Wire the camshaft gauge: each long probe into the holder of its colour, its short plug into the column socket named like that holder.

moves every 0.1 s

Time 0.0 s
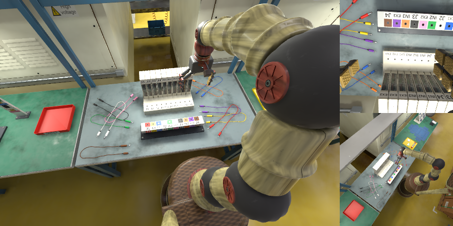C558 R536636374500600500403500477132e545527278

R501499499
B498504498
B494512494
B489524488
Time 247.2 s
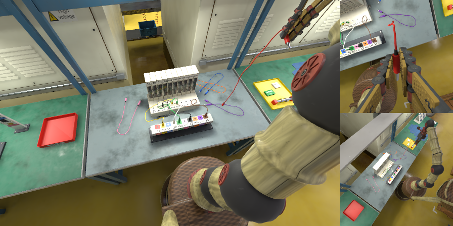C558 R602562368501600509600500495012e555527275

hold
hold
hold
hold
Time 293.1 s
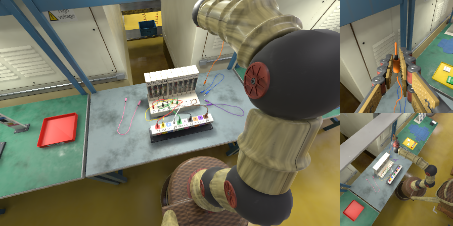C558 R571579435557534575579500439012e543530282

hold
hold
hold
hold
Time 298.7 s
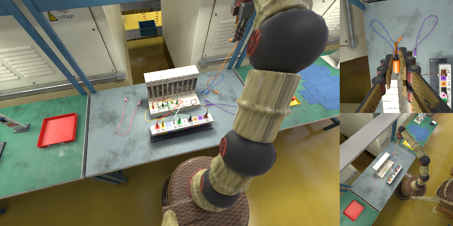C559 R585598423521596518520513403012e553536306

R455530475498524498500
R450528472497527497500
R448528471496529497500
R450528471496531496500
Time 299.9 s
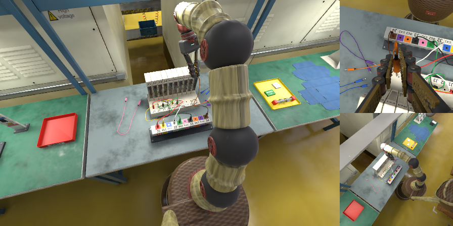C559 R538632393529586458413504450012e536547322

R481517470487533498500
R481516470486533500500
R481516470486533501500
R481515471486533503500
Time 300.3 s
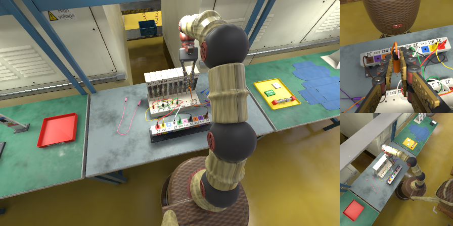C559 R528640380503575433400502497012e538552327

R480516473486533505500
R480517482486533507500
R482519494486532507500
R487520507486532509500
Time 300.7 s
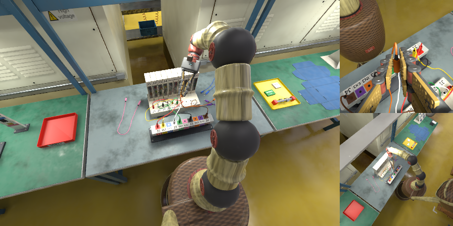C558 R519648373467560427409500541012e545556331

R491519515487532510500
R494518518489533512500
R494517516490532513500
R493518512491532514500
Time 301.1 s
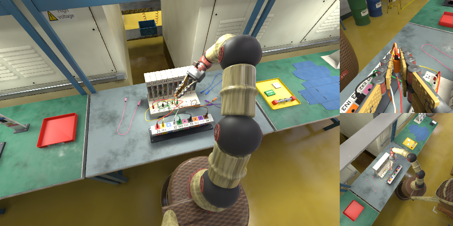C559 R515656378431540440434499575012e555564337

R491518509493532515500
R491519505494530514500
R493517502496526513500
R495513501498520511500
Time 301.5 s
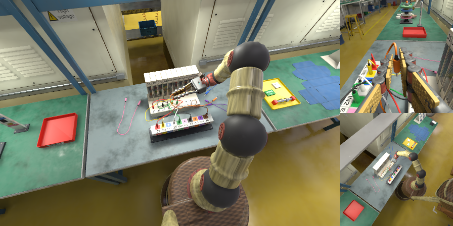C559 R512663380408521466465499594012e563568337

R496509501499515508500
hold
R499500500500503501500
hold
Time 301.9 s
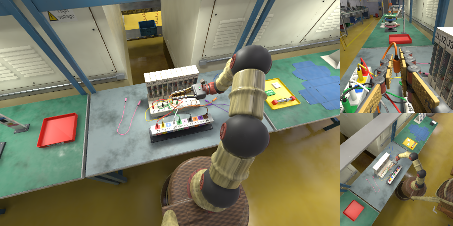C559 R511667381402512482482498598012e565571337

hold
hold
hold
R499499499
R498499499
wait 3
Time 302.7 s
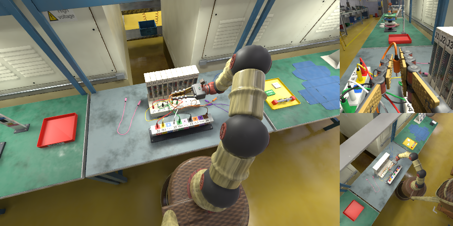C559 R510667381402512482482498598012e565571337

hold
B501494500
B504484500
B507471500
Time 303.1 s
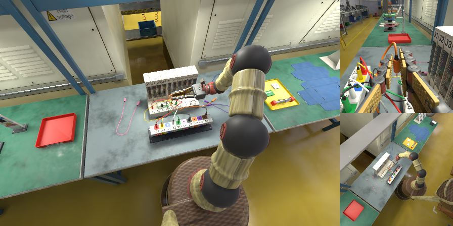C558 R511666382402512483482497598012e566570338

B510460500
B512450500
B513443500
B515437500
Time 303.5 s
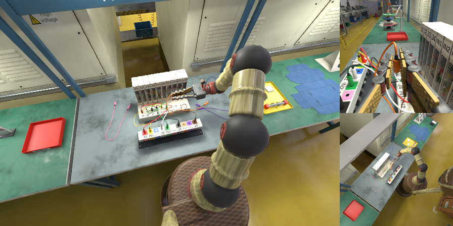C558 R511667382402512483482498598012e566571338

B516433500
B516431500
B516431500
B515435499
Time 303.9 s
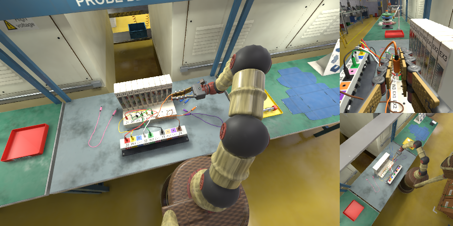C559 R510667381402512482482498598012e562571336

B514440499
B512448500
B510457500
B508468500
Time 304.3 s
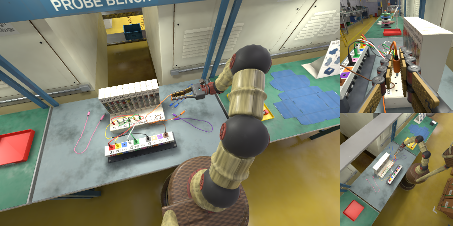C559 R509667381402512482482498598012e562570336

B505480500
hold
hold
hold
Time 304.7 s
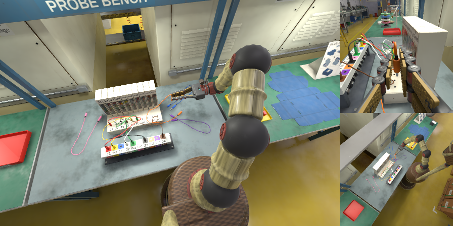C559 R509667381402512482482498598012e564570337

hold
hold
R501499500
hold
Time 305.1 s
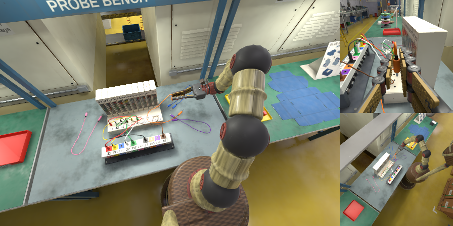C559 R510667381402512482482498598012e565571337

hold
R492495485497496502500
R484494472494492503500
R472503464492491504500
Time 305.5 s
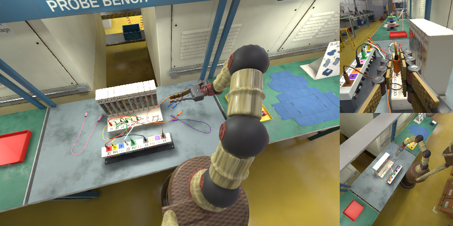C559 R506666375403508476476502597012e563570337

R463513464493492503500
R456523469495495502500
R453526479498498501500
R451528488500500501500
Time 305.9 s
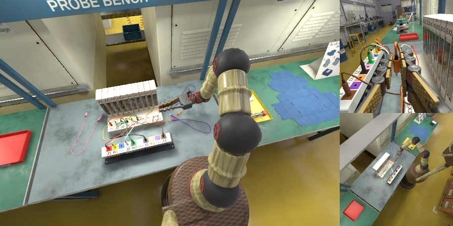C558 R489675364405504469469507595012e554576342

R450530495502502500500
R451531503504505499500
R453532507505506498500
R459532510506507498500
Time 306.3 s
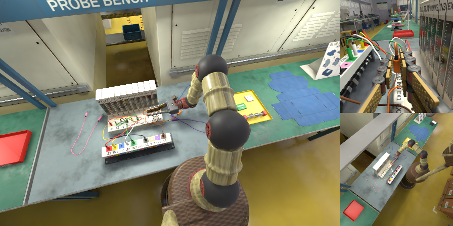C559 R472687365404505473473504596012e541585346

R466530512507508497500
R477525510505507497500
R487518507504505496500
R496510504
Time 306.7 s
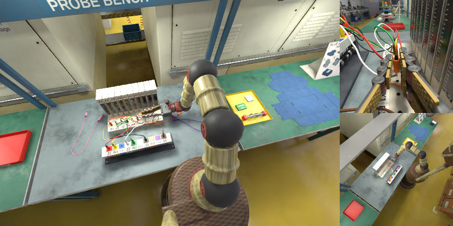C559 R461698369402511481481498598012e534591348

R500502502501502499500
hold
hold
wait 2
R502498500
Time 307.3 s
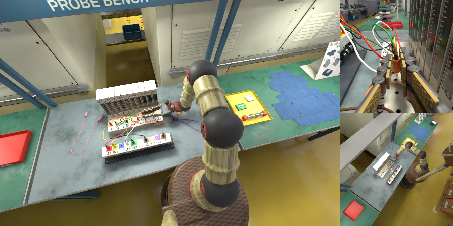C559 R461699369402512483482498598012e534591348

hold
R502498500
hold
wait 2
R502501498
